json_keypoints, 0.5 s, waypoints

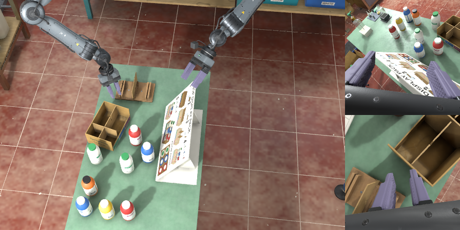R 363 -165 141, 36 21 -91, 50 -87 0, 28. L 511 189 423, 60 -58 -55, -80 -37 -48, 94. Base. Camera 1597 109 1857, -54 0 -84, 3 100 -2
{"right": {"points": [319.7, -190.5, 249.7, 351.3, -144.5, 140.7, 375.2, -186.0, 140.7]}, "left": {"points": [438.8, 258.6, 489.8, 465.4, 168.3, 396.0, 556.2, 210.2, 450.8]}, "base": [0.0, 0.0, 0.000]}

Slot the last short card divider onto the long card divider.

{"right": {"points": [181.1, -85.7, 258.2, 241.0, -65.1, 153.5, 238.3, -112.9, 153.5]}, "left": {"points": [438.8, 258.6, 489.8, 465.4, 168.4, 396.0, 556.2, 210.3, 450.8]}, "base": [0.1, 0.0, 0.000]}
